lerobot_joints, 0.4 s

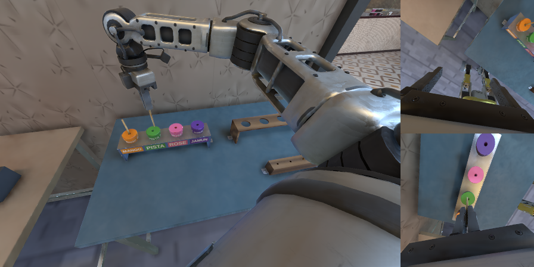R joints 97 26 -90 75 -84 94 -47, 526 -131 223, 0 0 -100, -99 -10 0, 5. L joints 130 49 -101 112 122 -99 63, 357 188 351, 0 0 -100, 0 -100 0, 110. Torso joints 439. Base. Head -35 46. Camera 106 -46 494, 57 -40 -72, -57 -82 0
{"right_j1.pos": 97.3, "right_j2.pos": 26.2, "right_j3.pos": -90.5, "right_j4.pos": 75.2, "right_j5.pos": -84.4, "right_j6.pos": 94.3, "right_j7.pos": -46.7, "right_grip.pos": 4, "left_j1.pos": 130.3, "left_j2.pos": 48.7, "left_j3.pos": -101.0, "left_j4.pos": 111.9, "left_j5.pos": 121.7, "left_j6.pos": -98.5, "left_j7.pos": 63.1, "left_grip.pos": 100, "t1.pos": 439.5, "forward.pos": 0.0, "left.pos": 0.0, "turn_left.pos": 0.0, "pan.pos": -35.1, "tilt.pos": 45.9}

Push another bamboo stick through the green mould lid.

{"right_j1.pos": 96.6, "right_j2.pos": 25.1, "right_j3.pos": -90.6, "right_j4.pos": 75.2, "right_j5.pos": -84.7, "right_j6.pos": 93.6, "right_j7.pos": -45.7, "right_grip.pos": 0, "left_j1.pos": 130.3, "left_j2.pos": 48.7, "left_j3.pos": -101.0, "left_j4.pos": 111.9, "left_j5.pos": 121.7, "left_j6.pos": -98.5, "left_j7.pos": 63.1, "left_grip.pos": 100, "t1.pos": 439.5, "forward.pos": -0.1, "left.pos": 0.0, "turn_left.pos": 0.0, "pan.pos": -35.0, "tilt.pos": 45.9}
